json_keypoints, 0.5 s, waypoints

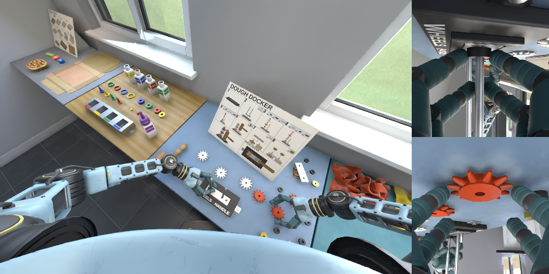R 224 -290 26, -5 64 -77, -100 -8 0, 57, tips 18 -37 131, 19 37 131, -19 36 131, -19 -37 131. L 299 -9 46, -24 -83 -51, 96 -28 0, 18, tips 18 16 130, 19 -18 131, -19 -10 129, -19 10 130. Base. Camera 123 3 703, 56 4 -83, 6 -100 0
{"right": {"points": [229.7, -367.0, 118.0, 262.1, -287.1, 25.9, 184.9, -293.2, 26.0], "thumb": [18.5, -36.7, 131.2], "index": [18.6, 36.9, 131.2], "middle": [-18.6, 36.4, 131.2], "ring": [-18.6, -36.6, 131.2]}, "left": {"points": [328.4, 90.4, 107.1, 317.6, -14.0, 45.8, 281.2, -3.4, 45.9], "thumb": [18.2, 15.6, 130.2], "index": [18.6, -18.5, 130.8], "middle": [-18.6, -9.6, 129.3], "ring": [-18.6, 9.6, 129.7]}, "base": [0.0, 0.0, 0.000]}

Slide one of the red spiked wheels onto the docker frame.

{"right": {"points": [229.9, -366.9, 117.4, 262.2, -287.0, 25.4, 185.0, -293.1, 25.6], "thumb": [18.6, -37.1, 131.3], "index": [18.6, 36.4, 131.2], "middle": [-18.6, 36.5, 131.2], "ring": [-18.6, -36.5, 131.2]}, "left": {"points": [328.3, 90.4, 106.7, 325.0, -15.8, 44.9, 273.9, -1.0, 45.0], "thumb": [18.2, 24.3, 130.5], "index": [18.6, -26.9, 130.6], "middle": [-18.6, -21.1, 130.3], "ring": [-18.6, 22.0, 130.7]}, "base": [0.0, 0.1, 0.000]}
